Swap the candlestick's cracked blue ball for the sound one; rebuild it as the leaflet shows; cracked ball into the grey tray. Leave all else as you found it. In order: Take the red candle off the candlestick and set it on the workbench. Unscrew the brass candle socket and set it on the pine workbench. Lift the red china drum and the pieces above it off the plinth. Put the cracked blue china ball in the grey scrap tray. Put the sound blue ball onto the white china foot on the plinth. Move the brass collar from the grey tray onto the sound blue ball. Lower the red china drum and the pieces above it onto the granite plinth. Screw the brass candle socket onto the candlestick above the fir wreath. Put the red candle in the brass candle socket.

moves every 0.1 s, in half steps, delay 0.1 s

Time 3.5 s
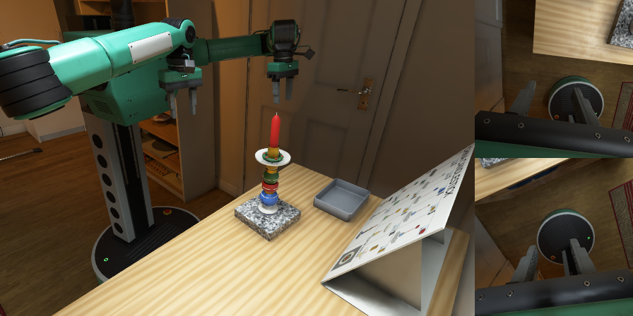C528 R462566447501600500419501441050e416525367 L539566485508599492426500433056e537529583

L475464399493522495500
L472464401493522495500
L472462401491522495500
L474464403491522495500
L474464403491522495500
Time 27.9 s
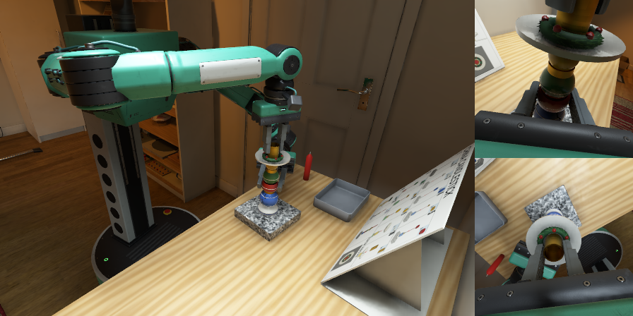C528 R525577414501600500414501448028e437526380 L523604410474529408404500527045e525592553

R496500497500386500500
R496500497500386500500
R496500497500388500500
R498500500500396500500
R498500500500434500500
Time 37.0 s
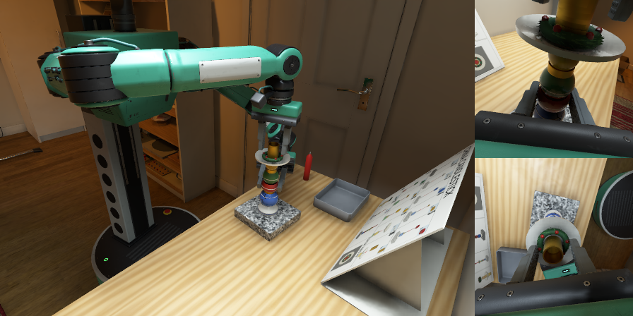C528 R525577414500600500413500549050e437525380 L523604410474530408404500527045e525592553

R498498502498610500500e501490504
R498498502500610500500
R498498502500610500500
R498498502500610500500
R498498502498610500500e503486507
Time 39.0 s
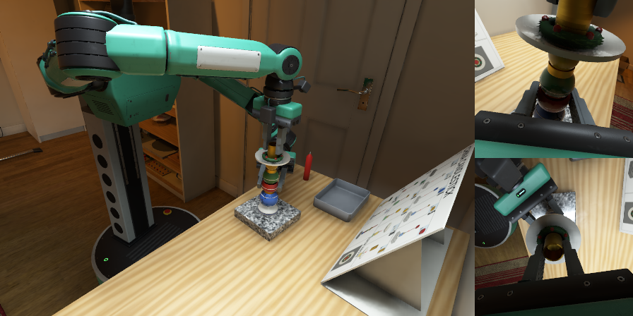C528 R525577413500600500580500440028e436513382 L523604410474529408404500527045e525592553

R495498503500390500500
R495498503500388500500
R493498503502388500500e504514499
R493498503502388502500
R491498503500388502500
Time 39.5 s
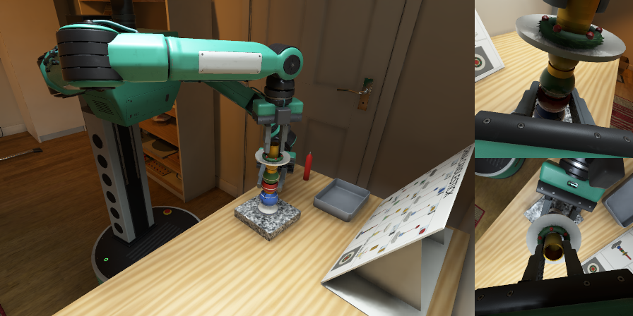C528 R525576413500600500594500535028e437517381 L523604410474529408404500527045e525592553

R491498503502388500500
R490498502502388502500
R490500501502390502500
R490500501500388502500
R490500501500388502500
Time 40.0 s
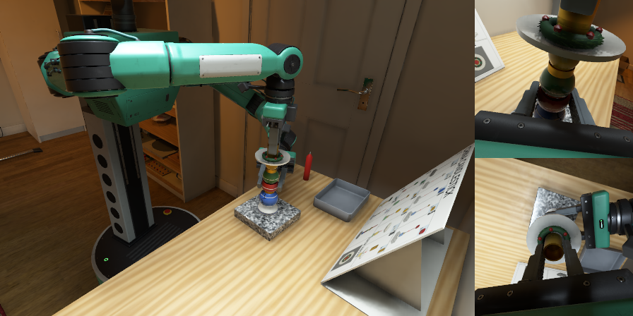C528 R526576414501600500511500599028e437522380 L523604410474529408404500527045e525592553

R490500501500390502500e508508503
R490500499500388502500
R490500499500390502500
R490498497500390502500
R490498497499388504500
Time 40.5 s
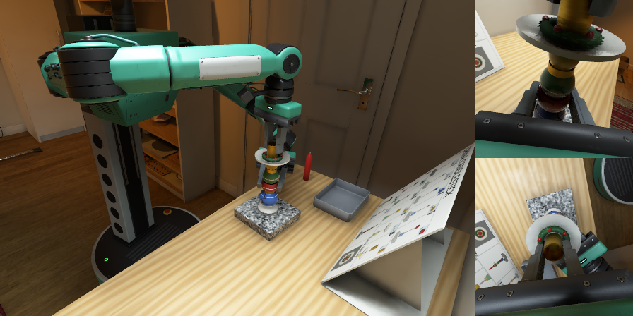C528 R525576414502600500429501570028e437523380 L523604410474529408404500527045e525592553

R492496497500390502500
R493496495500390502500
R493494495500388502500
R495492495500388502500e507502505
R495492493500388502500
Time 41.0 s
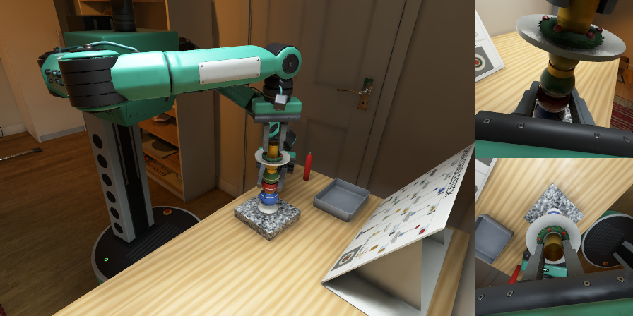C528 R525576415501600500403501477028e437527379 L523604410474529408404500527045e525592553

R495492493500392502500
R497494495498390500500
R497494495498396500500
R497494495498432500500
hold
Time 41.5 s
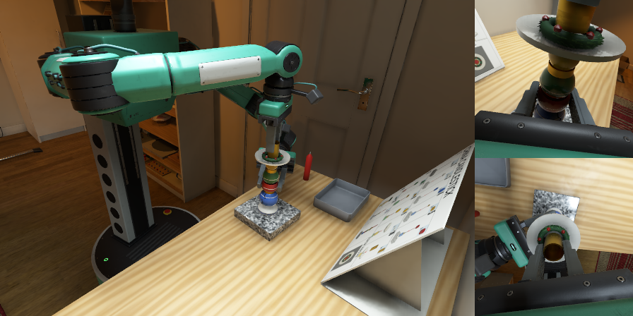C528 R525575414500600501462501408028e437528379 L523604410474530408404500527045e525592553

hold
hold
R498480500
R498462498
R495450495
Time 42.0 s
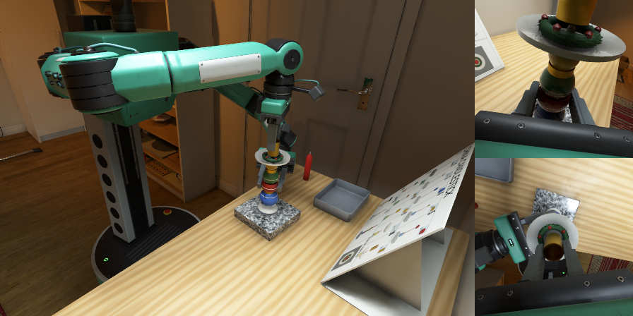C528 R525572414500600500466500406028e437527379 L523604410474530408404500527045e525592553

R488456488500502500500
R480476471500506500500
R469500453500510500500
R457522435500514500500
R451532422500518500500e441518459
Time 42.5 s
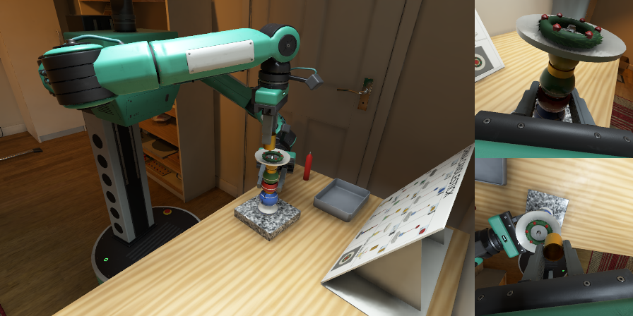C528 R520567406500600500461500408028e433524377 L523604410474530408404500527045e525592553

R452542418500516500500e445518464
R453552422500512500500
R460566431 L498486502
R469574439500500500500 L498472502
R475582448500494502500 L500454500
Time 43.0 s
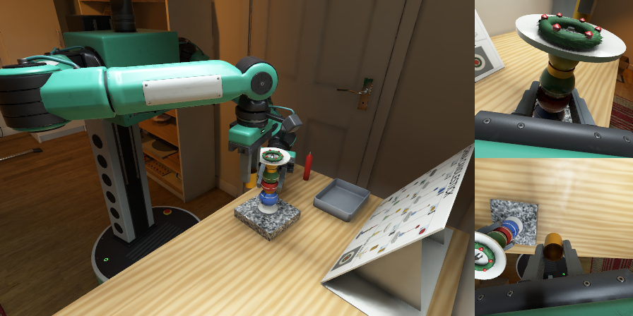C528 R509582385500600500452501413028e417531367 L523603409474530408404500527045e525592553

R479588452498490500500 L500442502
R480594457498488500500 L498436502
R482592457500490500500 L498438502e515468494
R484592459500490500500 L500438502e515466494
R484592461498490500500 L500438502e513468494
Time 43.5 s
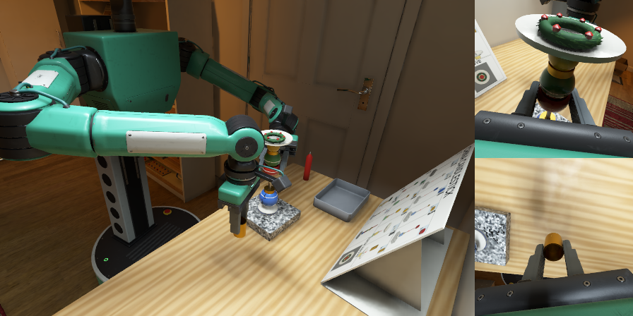C528 R504607372499600501459500409028e411542363 L523588409474530408404500527045e529584553

R488584474498492500500 L498440502e511472492
R494576487 L498442502e509474491
R496554497 L498450502e507478491
R498532502 L500462502e505484493
R499512504 L499478504e501494494
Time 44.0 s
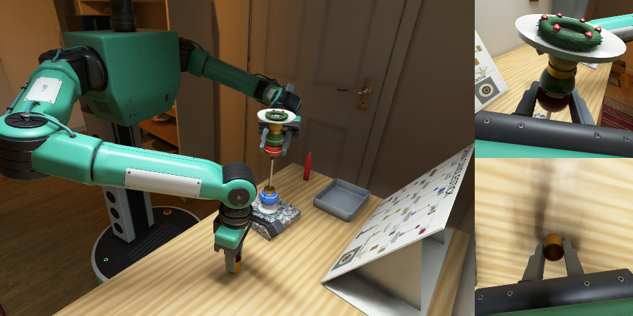C528 R502627366499600500464500407028e410551364 L523575409474530408404500528045e533575552

R499504504 Le499500496
L500498502
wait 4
L499496504
hold
hold
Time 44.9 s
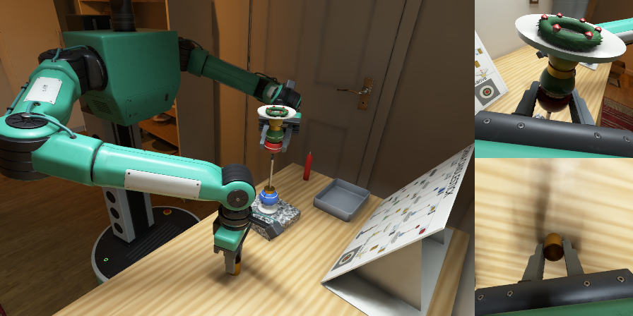C528 R502627366500600500464500407028e410552364 L523573410474530408404500527045e533574552

hold
R499504504502500500518
hold
hold
hold
R497484504 L499488506
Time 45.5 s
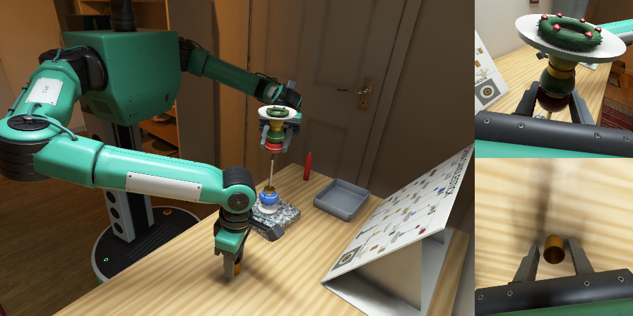C528 R502629366500600501464501407046e410552364 L524574409474530408404500527045e533574552

R498466502 L503474509498498500500
R499448508498500498500 L508454513498496500500
R495436519497502493500 L517434519500494500500
R490434539494504485530 L530422527500490500500e516454516
R485444562489506476500 L543420535500488500500e516450527
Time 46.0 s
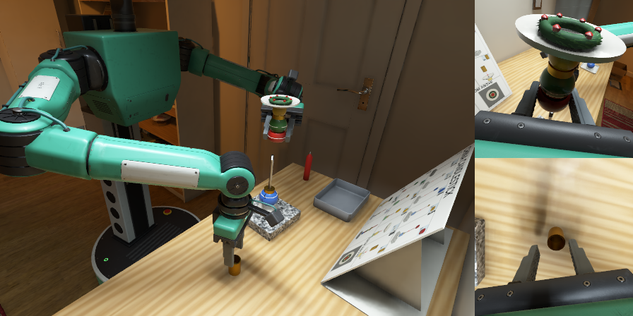C528 R502619368502600499463500407046e408548362 L526565412476530407403500525045e535570554

R482454580486506470500 L558432543500486500500e511462532
R485460589487508468500 L574450547498486500500e507478535
R493470590487508468500 L587474551498486500500e503494537
R505484590485506467500 L595494553500486500500e499506536
R519500590483506467500 L599510553500486500500e497510534
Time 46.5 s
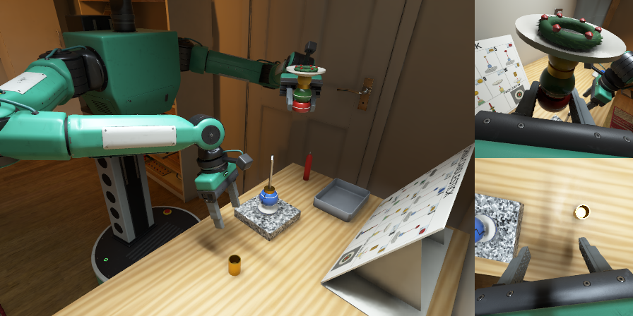C528 R498607390531594485457500410076e397545359 L545550424489529405401500512045e537561565

R531516590483506465500 L601518555500488500500e495516534
R542526587485506467500 L599522553500488500500e496514524
R546532584483506467500 L598522551500488500500e495516519
R543532575484504471500 L592522550500488500500e496514514
R532524557489502478500 L580520544500488500500e497512506
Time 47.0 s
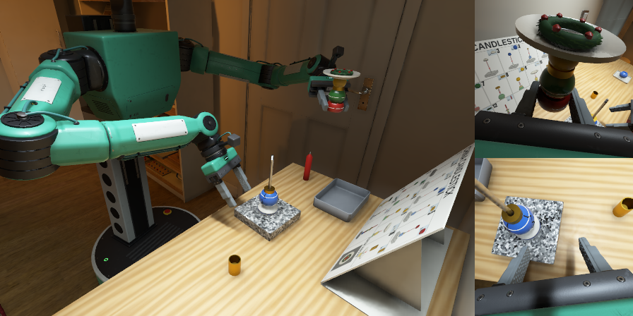C528 R507612411554579470452500412076e411553364 L570556436499530405400500501045e537564572

R517512533494502487500 L564512534498490500500e498510502
R506504513 L543506525
R500500502498500498500 L522504513500496500500
L509500505
hold
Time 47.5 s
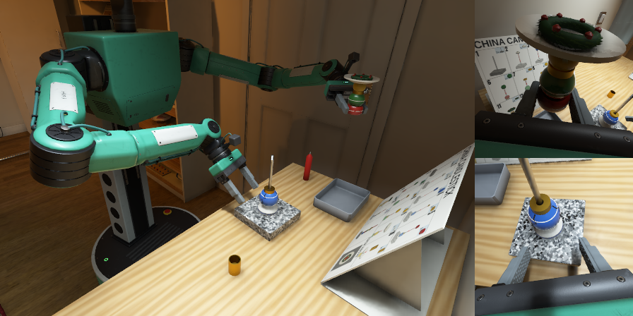C528 R512616419561571465450500413076e419559369 L586560444505529404400500495045e536566574

hold
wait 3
L494496499
L492496499
hold
hold
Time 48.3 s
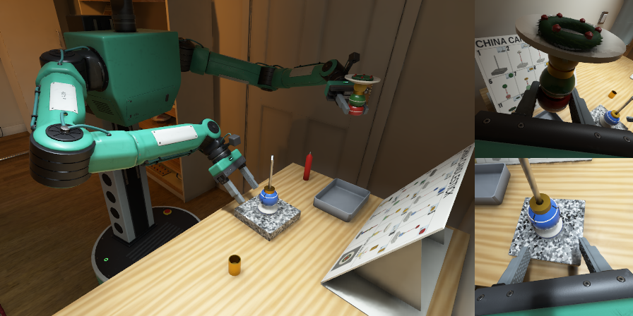C528 R512616419561571465450500413076e419559369 L586560444506529405400500494045e536566574

hold
R515496496
R532494489
R552492479
R561494473
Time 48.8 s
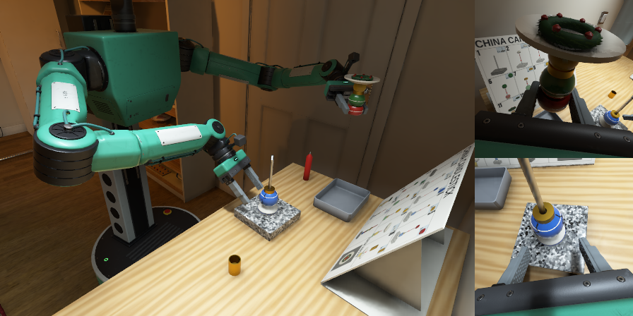C528 R519615417561571465450500413076e422558370 L586560444506530405400500494045e536566574

R552496475
R533498481
R516496490
hold
hold
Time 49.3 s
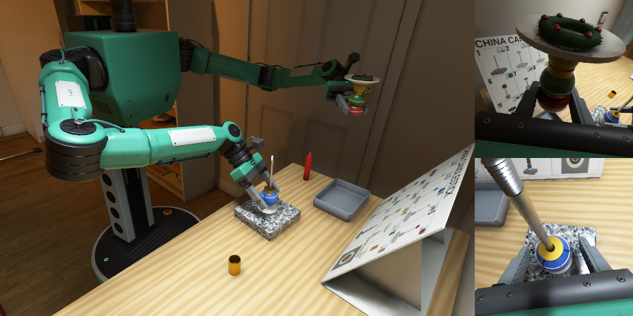C528 R528615413561571465450500413076e425557371 L586560444506529405400500494045e536566574

R498498500500500500460
R498498500500500500460
R498498502500500500460
R496498499500500500490
R496498499500500500490
R496498499500500500490
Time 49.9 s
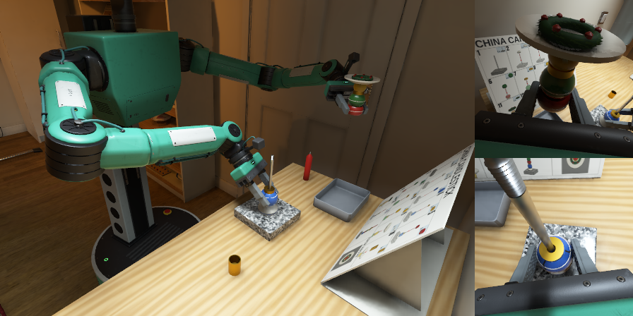C528 R528615413561571465451500413052e425557371 L586560444506529405400499494045e536566574

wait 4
R498482500
R498462500
R498436502
R498422502
R498414502
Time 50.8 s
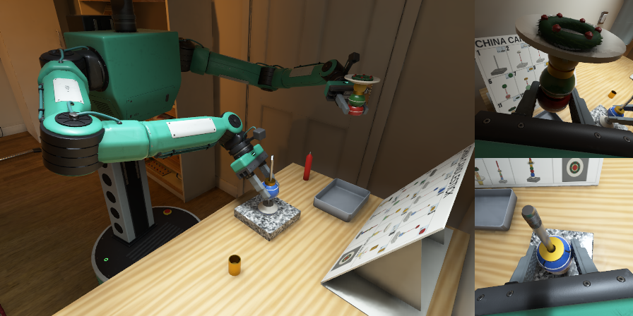C528 R528606413561571465451500413052e425554370 L586560444506529405400499494045e536566574

R498416500
R498416500
R498416500
R498416500
R498420500
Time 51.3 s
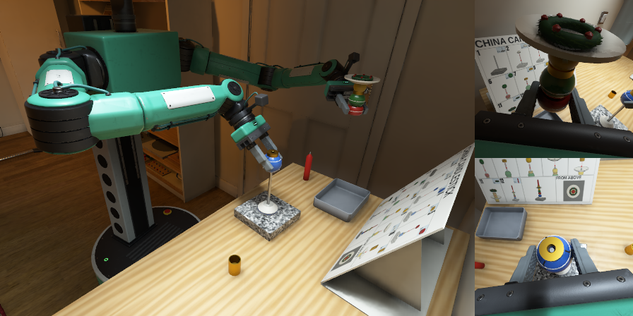C528 R527584413561571465451500413052e424542369 L586560444506529405400500494045e536566574

R498434500
R498452500
R500472502
R498490502
hold
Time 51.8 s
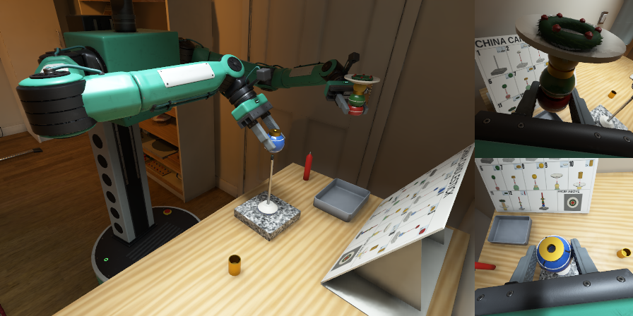C528 R528571413561571465451500413052e424535369 L586560444506529405400500494045e536566574

hold
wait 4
R510488503
R529480506500498498500
R553480512500496498500
R572488517500494500500
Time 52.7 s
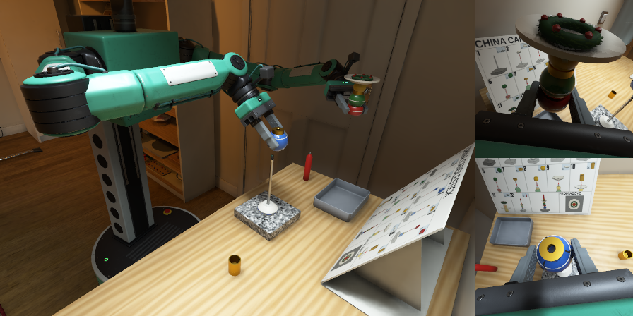C528 R531570413561571466451500413052e426534371 L586560444506530405400500494045e536566574

R582510522498492500500
R581534524498492498500
R577556524500492498500
R575570523500490498500
R573576525500490498500
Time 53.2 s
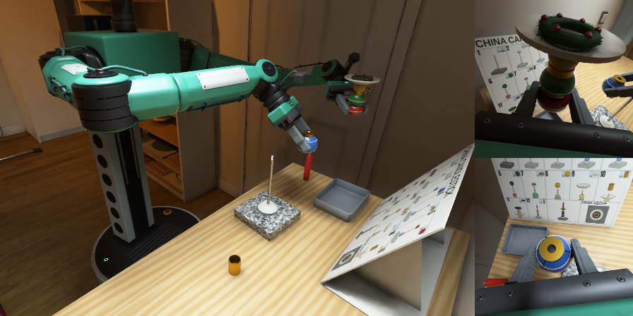C528 R552576418563571469457500410052e441537381 L586560444506529405400499494045e536566574

R575576525500490498500
R575576525500490500500
R573576525498490500500
R573576527498490498500
R571576525500492498500
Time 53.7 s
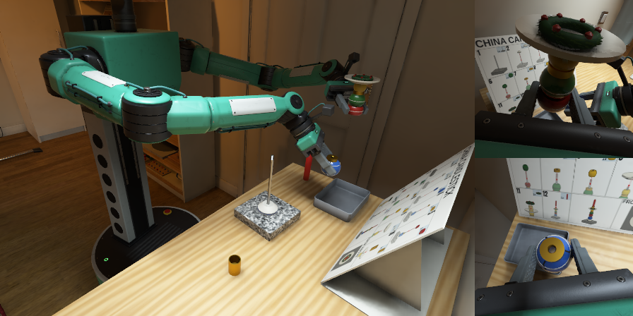C528 R573597425566571475465500406052e454549395 L586560444506529405400499494045e536566574

R558578521500494498500
R540580514500494498500
R519578507
R504574503
R496556501
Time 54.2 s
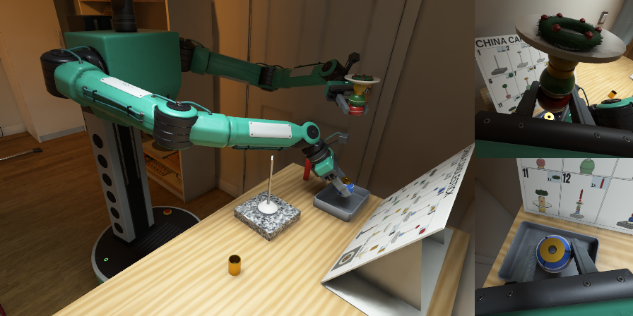C528 R588620429567571479470500405052e463563413 L586560444506529405400499494045e536566574

R494534499
R494514499
hold
hold
hold
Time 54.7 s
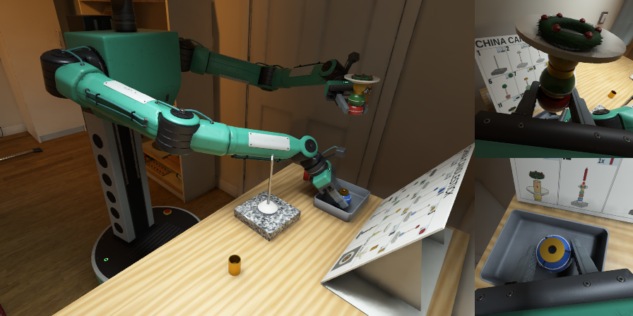C528 R588627429568570479470500405052e463565414 L586560444506529405400500494045e536566574

R496502501500500502514
hold
R496500501
hold
R488488500
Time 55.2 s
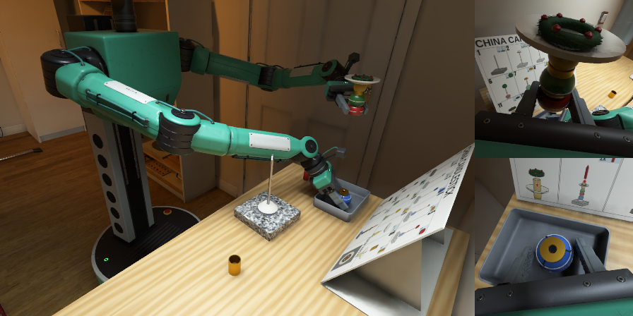C528 R588628429567571479470500405066e463566415 L586560444506529405400499494045e536566574

R475476506
R456458512
R435440515500502498500
R417438514500508498510
R402452510498518498500
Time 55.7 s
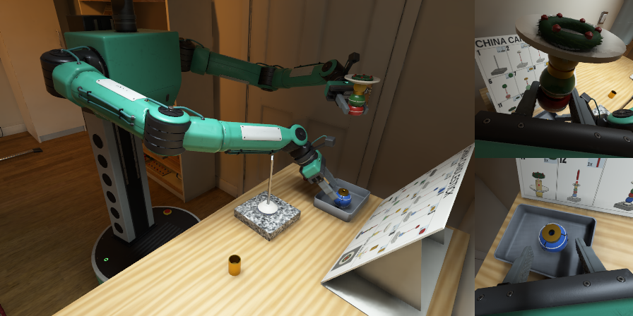C528 R577618432568570478469500405066e459561405 L586560444505529405400499494045e536566574

R392470506499524496500
R387478501499528496500e464504456
R385480497497530495500
R384482493497532495500
R387484483496530497500
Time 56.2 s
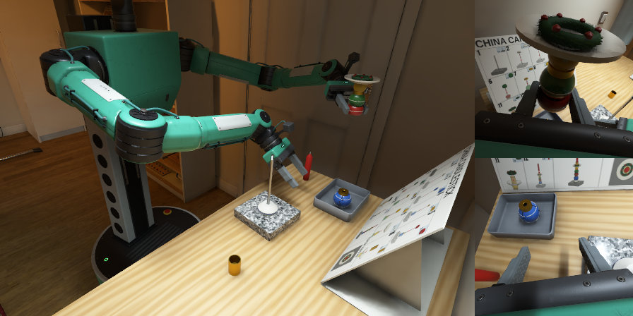C528 R549610433563567461448500415076e449558390 L586560444506529405400499494045e536566574

R387488471496530497500
R389490457498528498500
R397494446498524500500
R405498433500522502500
R410502422500518502500e427506449
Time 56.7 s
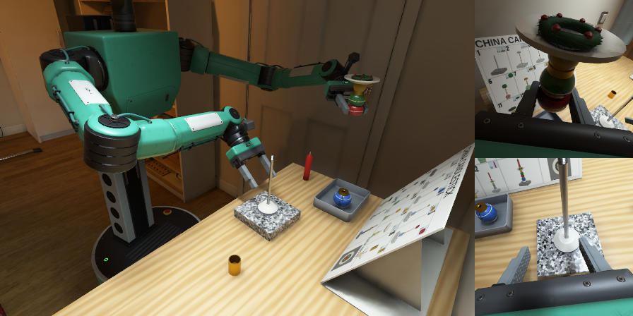C528 R521608423554565446429500429076e438558380 L586560444506529405400499494045e536566574

R417504417500516502500
R422506414502516502500
R422506414502516500500
R422506414502514500500
R424506416502514502500
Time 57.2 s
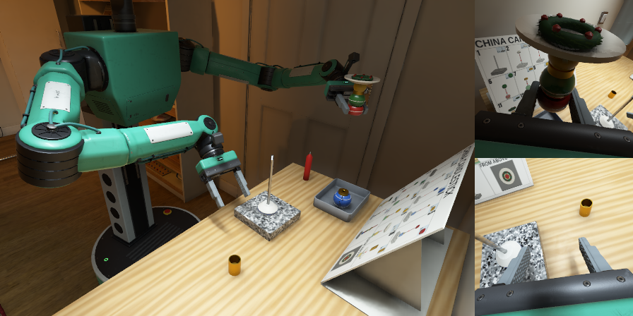C528 R500610400545566440420501440076e416557367 L586560444506529405400500494045e536566574

R426504414502514502500
R426504414500514502500
R425504416500514502500
R425506416502514500500
R425506416502514500500
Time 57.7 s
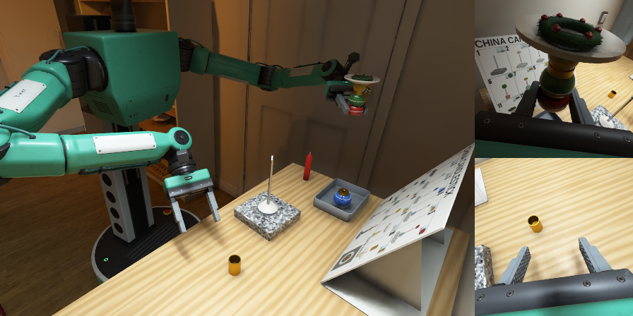C528 R480611377536567436413500451076e390554359 L586560444506529405400500494045e536566574

R424504416502514500500
R424504416502512500500
R424504416502512502500
R425504416500514502500
R425504416500514500500
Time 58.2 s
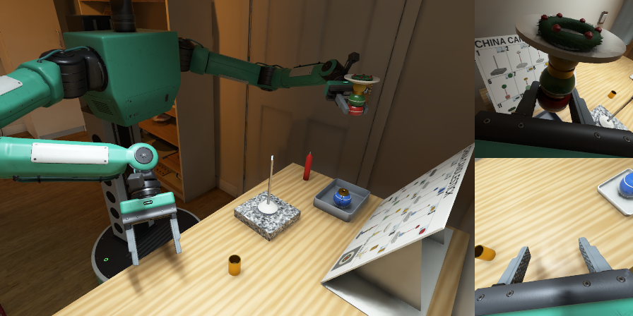C528 R460613354528569433408500462076e363551358 L586560444506530405400500494045e536566574

R425504416502514500500
R424504416502514500500
R425504416502514500500
R427504418502514500500
R427504418500514500500
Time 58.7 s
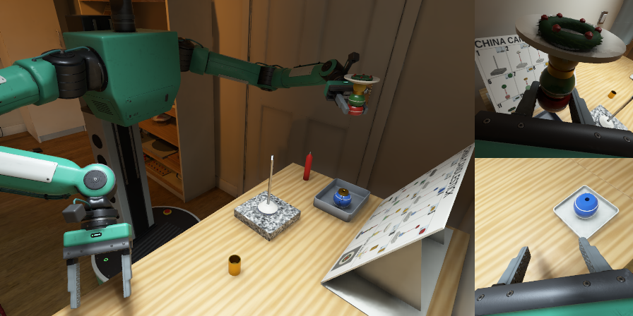C528 R441615331519570431403500474076e343547363 L586560443506530405400500494045e536566574

R436502430500512500500
R451500448500508500500
R470498471500504500500
R487498490
hold
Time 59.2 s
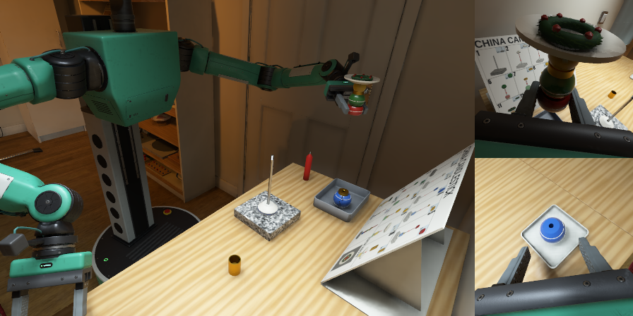C528 R428616316513571431402500481076e333545366 L586560443506530405400500494045e536566574

hold
hold
hold
R501496504
hold
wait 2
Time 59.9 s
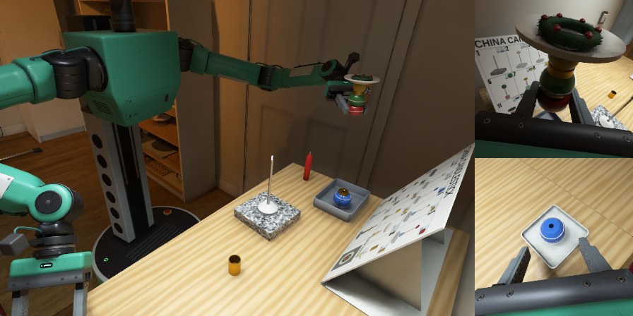C528 R428616317513571431402500481076e333545366 L586560443506530405400500494045e536566574

R502506488
R506518473
R509534455
R510542445e543510482
R507536454
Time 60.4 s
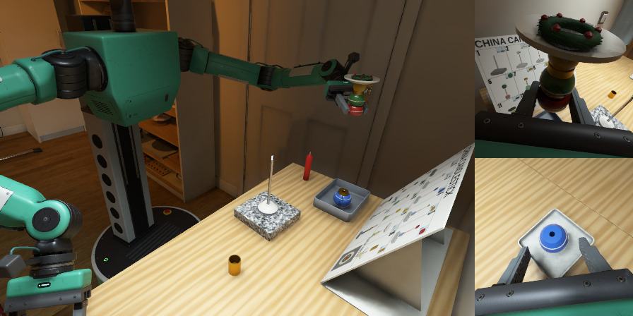C528 R430622309513571431402500482076e337546365 L586560444506530405400500494045e536566574

R504522470
R500512488
hold
hold
R499496504500500500460
R500496502500500500460
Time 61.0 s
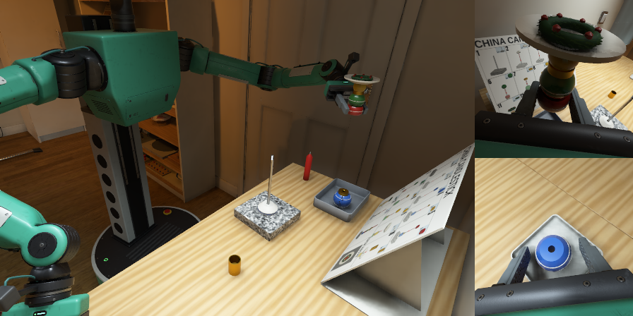C528 R431627303513571431402500481076e342547363 L586560443506530405400500494045e536566574

R500496502500500500460
R500496502500500500490
R499496504500500500490
R500496502500500500490
R498496502
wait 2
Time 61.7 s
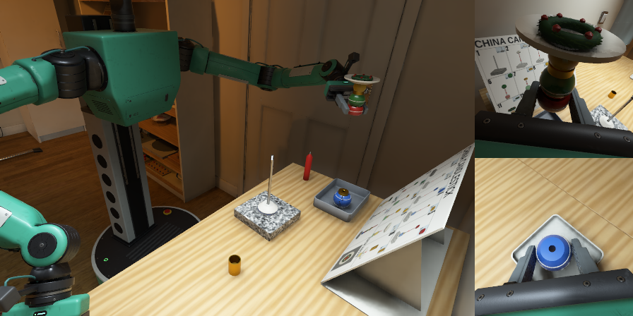C528 R431627303513571431402500481054e342547363 L586560443506530405400500494045e536566574

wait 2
R501476504
R505454509
R517440523498496500500
R530436541498492500500
R548442560500488500500 L499496504
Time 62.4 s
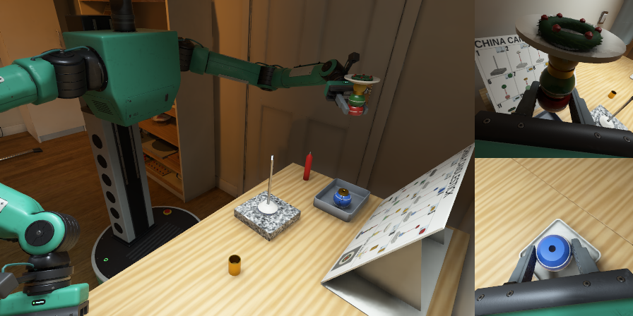C528 R432620305514571431402500480054e340546364 L586560443506530405400500494045e536566574

R562446574500484500500
R567450581500484500500
R567450581500484500500
R565452580500484500500e541494486
R567452583500482500500
